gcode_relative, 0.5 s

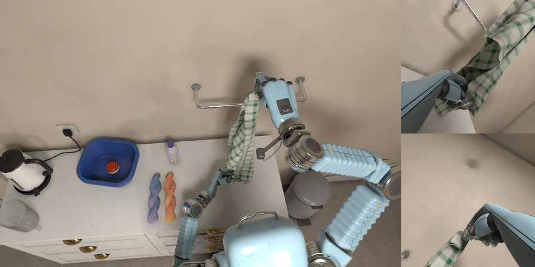R 488 -37 1567, 62 12 -77, 76 14 63, 0, tips 18 79 126, 18 95 126, 7 66 81, -9 64 58, -22 62 51. L 449 -22 1009, -17 -97 -19, -98 18 -1, 0, tips 16 -83 125, 25 -91 127, 6 -93 128, -11 -90 122, -28 -93 107. Camera -44 156 2232, 52 -2 -86, -7 -100 -2

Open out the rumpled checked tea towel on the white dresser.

T1 G91 G1 X10.7 Y-100.6 Z-35.7 A0.5 B5.5 C2.7 S0.0
T2 G91 G1 X20.6 Y75.9 Z51.5 A13.8 B-7.5 C-0.8 S0.0
